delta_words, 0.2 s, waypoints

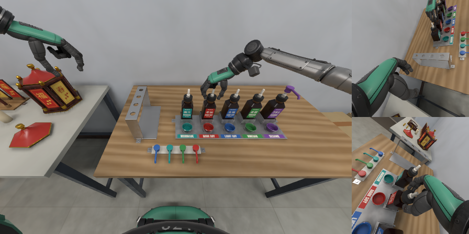R 171 340 447, 0 100 -1, -99 0 17, 45, tips 15 17 125, 24 77 125, 6 77 126, -10 40 66, -22 39 59. L -369 184 392, 0 100 0, -73 0 -69, 52, tips 15 -13 124, 24 -80 125, 6 -80 125, -10 -40 66, -22 -39 60. Base. Head 0 41. Camera 519, 0 73 68, 100 0 0

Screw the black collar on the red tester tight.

R left 1 ccw 26 close 1t500499500i500500500m500501500r500500499l500500500 L left 1 down 1 tipaway 0 open 1t500500500i500500500m500500500r500499500l500500500 B500500500
